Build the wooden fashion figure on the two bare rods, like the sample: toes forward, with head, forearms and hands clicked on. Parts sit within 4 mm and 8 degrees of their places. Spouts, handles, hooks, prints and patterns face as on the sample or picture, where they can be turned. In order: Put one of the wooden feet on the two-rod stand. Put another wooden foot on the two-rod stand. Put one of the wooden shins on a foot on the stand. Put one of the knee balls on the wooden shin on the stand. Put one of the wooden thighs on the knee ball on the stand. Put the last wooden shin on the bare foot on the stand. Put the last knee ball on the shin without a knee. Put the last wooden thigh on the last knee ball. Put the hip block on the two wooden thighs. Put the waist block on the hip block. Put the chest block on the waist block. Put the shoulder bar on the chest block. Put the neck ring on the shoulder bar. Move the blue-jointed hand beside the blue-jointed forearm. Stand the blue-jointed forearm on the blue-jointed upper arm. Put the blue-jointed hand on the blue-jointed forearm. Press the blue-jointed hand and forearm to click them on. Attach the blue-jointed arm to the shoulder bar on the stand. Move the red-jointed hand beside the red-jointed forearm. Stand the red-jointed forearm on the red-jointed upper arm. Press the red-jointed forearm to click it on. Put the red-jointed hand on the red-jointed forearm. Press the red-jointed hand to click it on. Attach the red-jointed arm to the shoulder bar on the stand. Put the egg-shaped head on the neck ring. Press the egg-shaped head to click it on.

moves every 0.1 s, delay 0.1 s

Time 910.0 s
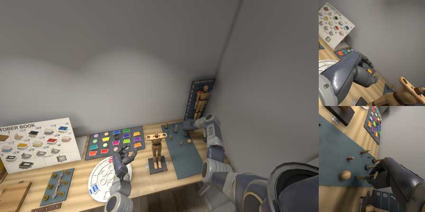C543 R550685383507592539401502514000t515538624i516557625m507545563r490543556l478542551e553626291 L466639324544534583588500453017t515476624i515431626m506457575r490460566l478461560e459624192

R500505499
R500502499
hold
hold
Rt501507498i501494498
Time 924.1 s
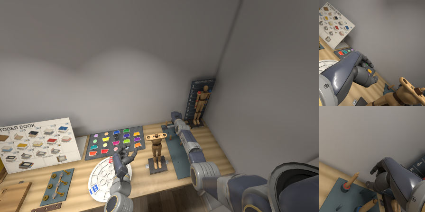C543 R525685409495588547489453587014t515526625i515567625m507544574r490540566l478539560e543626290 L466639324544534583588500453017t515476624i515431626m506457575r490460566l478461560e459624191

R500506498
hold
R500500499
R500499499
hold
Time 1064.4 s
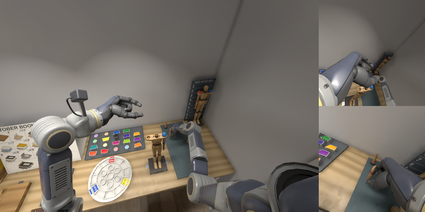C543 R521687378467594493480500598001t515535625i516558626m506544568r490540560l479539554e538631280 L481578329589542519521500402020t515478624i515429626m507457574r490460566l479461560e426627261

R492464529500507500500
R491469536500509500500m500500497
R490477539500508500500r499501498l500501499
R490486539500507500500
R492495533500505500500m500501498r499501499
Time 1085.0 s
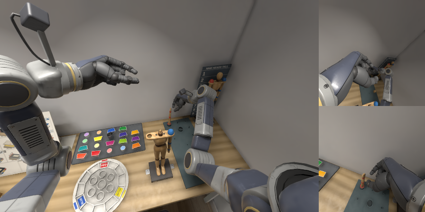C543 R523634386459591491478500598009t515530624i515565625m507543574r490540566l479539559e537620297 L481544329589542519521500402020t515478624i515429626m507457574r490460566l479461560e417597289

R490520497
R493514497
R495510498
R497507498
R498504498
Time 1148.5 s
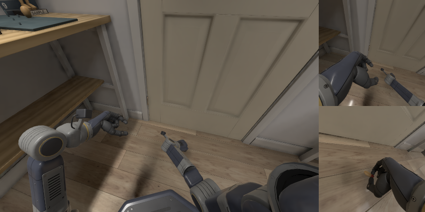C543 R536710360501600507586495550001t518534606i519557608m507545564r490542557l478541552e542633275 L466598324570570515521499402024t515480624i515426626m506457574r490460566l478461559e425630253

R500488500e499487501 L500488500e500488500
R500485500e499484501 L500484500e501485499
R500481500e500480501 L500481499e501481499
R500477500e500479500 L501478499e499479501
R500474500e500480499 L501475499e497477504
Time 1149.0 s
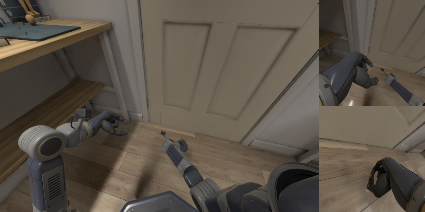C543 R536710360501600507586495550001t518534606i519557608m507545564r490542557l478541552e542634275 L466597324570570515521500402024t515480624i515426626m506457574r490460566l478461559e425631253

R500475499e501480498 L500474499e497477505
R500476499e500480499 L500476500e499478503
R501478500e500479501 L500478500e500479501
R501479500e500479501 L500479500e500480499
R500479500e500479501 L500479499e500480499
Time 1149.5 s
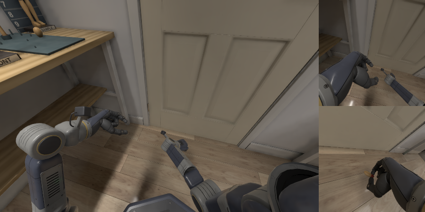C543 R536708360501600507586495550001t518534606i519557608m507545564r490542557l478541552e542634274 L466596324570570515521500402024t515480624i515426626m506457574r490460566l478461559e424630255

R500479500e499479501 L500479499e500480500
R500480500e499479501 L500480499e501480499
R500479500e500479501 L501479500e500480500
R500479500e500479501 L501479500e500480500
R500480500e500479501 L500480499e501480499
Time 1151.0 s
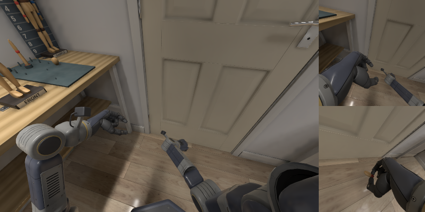C543 R536708360501600507586495550001t518534606i519557608m507545564r490542557l478541552e542634274 L466596324570570515521500402024t515480624i515426626m506457574r490460566l478461559e424630255

R500480499e499479501 L500479499e500480499
R500479499e499479501 L501479499e500480500
R500478500e500479501 L501479500e500480500
R500478500e500479501 L500479500e500479500
R500479500e500479501 L500479499e500480500
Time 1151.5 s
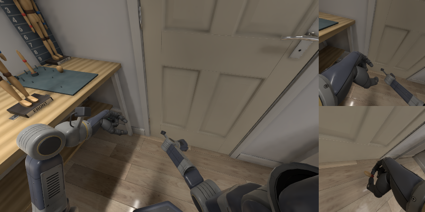C543 R536708360501600507586495550001t518534606i519557608m507545564r490542557l478541552e542634274 L466596324570570515521500402024t515480624i515426626m506457574r490460566l478461559e424630255

R500480500e499479501 L500480499e500480500
R500481499e499479502 L500481499e501481499
R500483499e499479502 L500483499e502482496
R501486500e499480503 L501486499e504484494
R500489500e499486503 L501490499e502489497
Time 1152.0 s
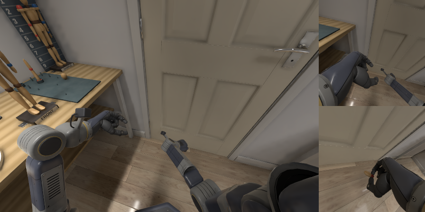C543 R536709360501600507586495550001t518534606i519557608m507545564r490542557l478541552e542634274 L466597324570570515521499402024t515480624i515426626m506457574r490460566l478461559e425630254

R500494499e500493501 L500494499e500494500
hold
hold
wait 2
R500498500 L501498499
R500496500 L501496500
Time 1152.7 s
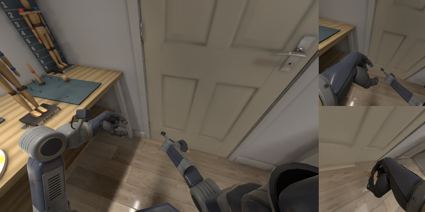C543 R536710360501600507586495550001t518534606i519557608m507545564r490542557l478541552e542633275 L466598324570570515521499402024t515480624i515426626m506457574r490460566l478461559e425630253

R500492500e499493501 L500492500e500493500
R500488499e499487502 L500488499e501488498
R500484500e500483502 L500485499e501485498
R501482499e500482501 L500482499e500482499
R500478500e500479501 L500478499e499479501
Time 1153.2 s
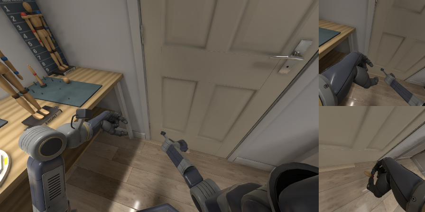C543 R536710360501600507586495550001t518534606i519557608m507545564r490542557l478541552e542633275 L466597324570570515521500402024t515480624i515426626m506457574r490460566l478461559e425630253

R500475499e500479500 L501475499e498477504
R500473499e500480499 L501473499e497476506
R500475499e500480500 L500475499e498477504
R500478500e499479501 L500478499e500479501
R501479500e499479502 L500480499e500480500
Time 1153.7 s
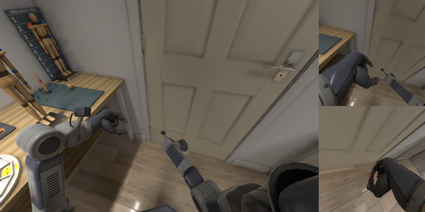C543 R536708360501600507586495550001t518534606i519557608m507545564r490542557l478541552e542633274 L466596324570570515521500402024t515480624i515426626m506457574r490460566l478461559e424629255

R500479500e500479501 L500479499e500480500
R500480500e500479502 L501480499e500480499
R501479499e499479501 L501479499e500480500
R501479499e499479501 L500480499e501480499
R500479499e500479501 L500479499e500479500
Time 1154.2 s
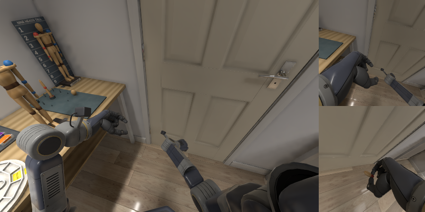C543 R536708360501600507586495550001t518534606i519557608m507545564r490542557l478541552e542633274 L466596324570570515521500402024t515480624i515426626m506457574r490460566l478461559e424629255

R500479500e500479502 L500479499e500479500
R500478500e499479501 L501478499e499479501
R500479499e499479501 L501479499e500479500
R500478499e500479501 L500478499e500479501
R501479499e500479501 L500479499e500480500
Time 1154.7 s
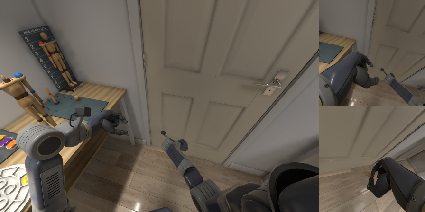C543 R536708360501600507586495550001t518534606i519557608m507545564r490542557l478541552e542633274 L466596324570570515521500402024t515480624i515426626m506457574r490460566l478461559e424629254

R500480499e499479502 L501480499e501480499
R500479499e499479502 L500479499e500479500
R500478500e500479501 L500478499e499479501
R501479500e500479502 L500480499e500480500
R500480499e499479501 L501480499e500480500
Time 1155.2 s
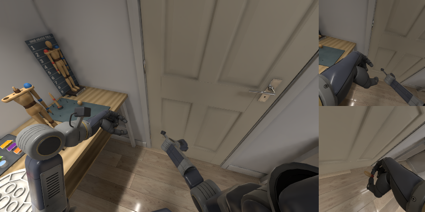C543 R536708360501600507586495550001t518534606i519557608m507545564r490542557l478541552e542633274 L466596324570570515521500402024t515480624i515426626m506457574r490460566l478461559e424629255

R500479499e499479501 L501479499e500479500
R500478499e500479501 L500478499e500479501
R501479500e500479502 L500479499e500479500
R501479499e499479502 L500479499e500479500
R500478499e499479501 L500478499e500479500
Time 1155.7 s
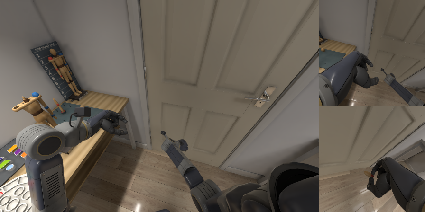C543 R536708360501600507586495550001t518534606i519557608m507545564r490542557l478541552e542633274 L466596324570570515521500402024t515480624i515426626m506457574r490460566l478461559e424629254

R500478499e499479501 L501479499e500479500
R500479500e499479502 L501479499e500480500
R500480500e500479502 L500480499e501480500
R500482499e499479503 L500482499e502481498
R501485499e499478503 L501485499e503483494
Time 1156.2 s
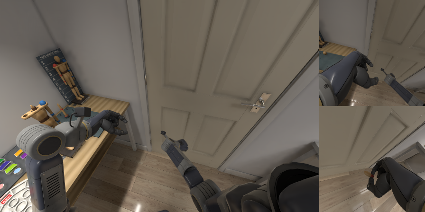C543 R536708360501600507586495550001t518534606i519557608m507545564r490542557l478541552e542633274 L466596324570570515521500402024t515480624i515426626m506457574r490460566l478461559e424629254

R500489499e499484503 L501489499e502488495
R500493499e499492502 L500494499e501493499
L500497499
hold
hold
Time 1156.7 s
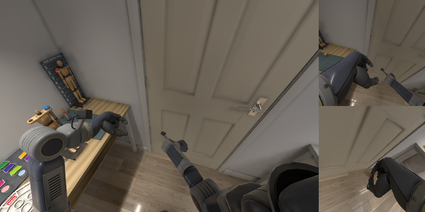C543 R536710360501600507586495550001t518534606i519557608m507545564r490542557l478541552e542633274 L466598324570570515521499402024t515480624i515426626m506457574r490460566l478461559e425630252

R500498499500500501500 L500497498
R501494499501499502500 L500491498
R502489499503498504500 L501483498
R502480498505497507500 L501470498
R503473497507495510500t500502500i500495497 L500460498
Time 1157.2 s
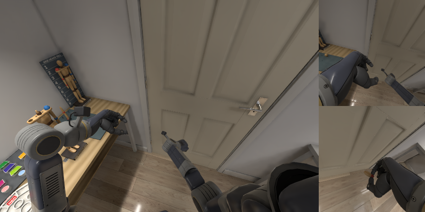C543 R536708360498600509586497552001t518534606i519557608m507545564r490542557l478541552e543634271 L466594324570570515521500402024t515480624i515426626m506457574r490460566l478461559e423628256

R504469497509494512500 L501456498e477464543
R504466496510494512500 L501458498500500501500e472459536
R504465497510493513500 L501468498e472464522
R503465497510493513500 L500479498e478475510
R503465497510494513500 L500490499e489488504
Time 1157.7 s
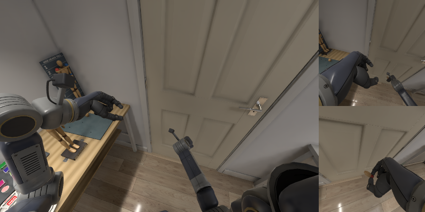C543 R537691359475594523579506561002t518533607i519556607m507545564r490542557l478541552e549636254 L466574323569571515522500402024t515480624i515426626m506457574r490460566l478461559e410610275

R504465497510494513500 Le496497500
R504466498510493513500
R504467498510493513500
R504467497510493513500
R503466497510493513500t501504498i501497499
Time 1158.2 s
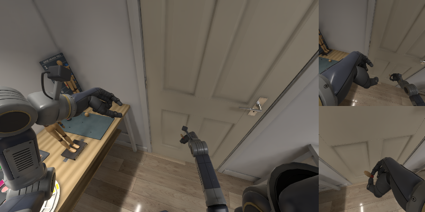C543 R538672359450579535568512572002t518533607i519556607m507545564r490542557l478541552e549636243 L466571323569571515521500402024t515480624i515426626m506457574r490460566l478461559e407606276

R503466498510493513500
R503467498510493513500
R502467498510493514500
R502467498510493514500
R503466498510493513500
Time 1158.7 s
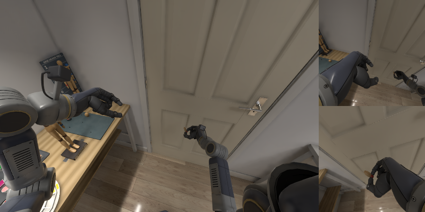C543 R539653358428557540555512582002t519533607i519556608m507545564r490542557l478541552e548635239 L466571323569571515522500402024t515480624i515426626m506457574r490460566l478461559e407606276

R503466499510493513500
R502466499510493514500
R502467498510493514500
R502467498510493513500
R502467499510494513500
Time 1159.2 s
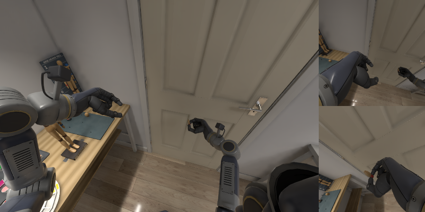C543 R539634357412530538542508591002t519533607i519556608m507545564r490542557l478541552e546636243 L466571323569571515522500402024t515480624i515426626m506457574r490460566l478461559e407606276

R502470499509494512500
R502474498508494511500
R501480499506496508500
R500488499504498505500
R500494499
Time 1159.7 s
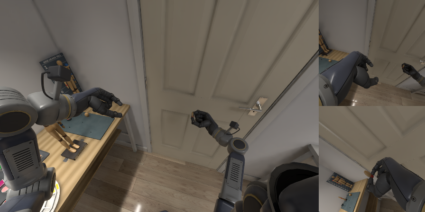C543 R540618357405506531531501595002t519533607i519556608m507545564r490542557l478541552e546636249 L466571323569571515522500402024t515480624i515426626m506457574r490460566l478461559e407606276

R500498499500499501500
R500499499
hold
hold
B503499505
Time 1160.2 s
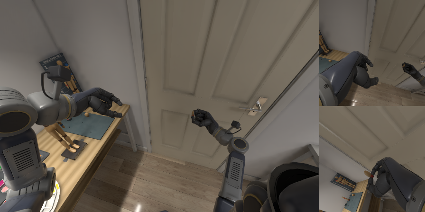C543 R540617357405503530530501595002t519533607i519556608m507545564r490542557l478541552e546636250 L466571323569571515522500402024t515480624i515426626m506457574r490460566l478461559e407606276

B507498513
B513496523
B518495531
Rt500504497i500497499 L500500501 B523494540
B527493548
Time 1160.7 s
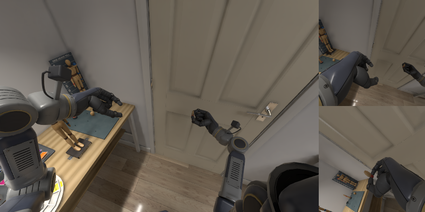C543 R540617357405503530530500595002t519533607i519556608m507545564r490542557l478541552e546636251 L466571324569571515522500402024t515480624i515426626m506457574r490460566l478461559e407606277

B531492555
B535491562
B538490568
B540490572
B542490575
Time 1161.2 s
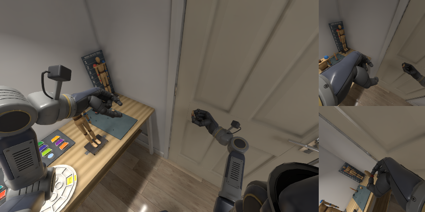C543 R540617357405503530530501595001t519535605i519557609m507545564r490542557l478541552e546636250 L466571324569571515522500402024t515480624i515426626m506457574r490460566l478461559e407606276

B545490578
B546489581
B545489581
Rt499502499 B545489580
B544490578
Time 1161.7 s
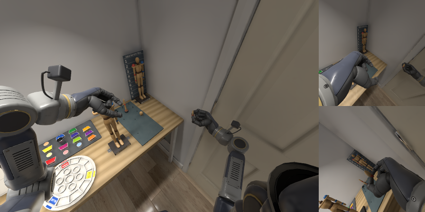C543 R540617357405504530530501595001t519535605i519557609m507545564r490542557l478541552e546636249 L466571323569571515522500402024t515480624i515426626m506457574r490460566l478461559e407606275

B543490575
Ri501495497 B540490572
B538491567
B534492561
B530492554
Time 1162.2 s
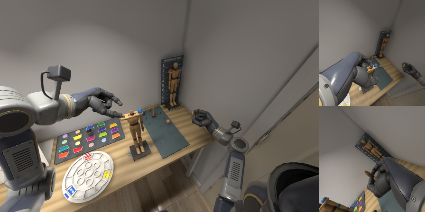C543 R540617357405503530530501595001t518535606i519557608m507545564r490542557l478541552e546636249 L466571323569571515522500402024t515480624i515426626m506457574r490460566l478461559e407606275

B526492547
B522494539
B517495530
B512497521
B507498512
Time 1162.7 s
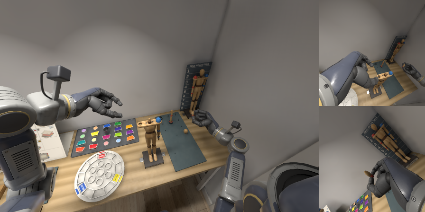C543 R540617356405504530530501595001t518535606i519557608m507545564r490542557l478541552e546636249 L466571323569571515521500402024t515480624i515426626m506457574r490460566l478461559e407606275

hold
hold
hold
hold
hold
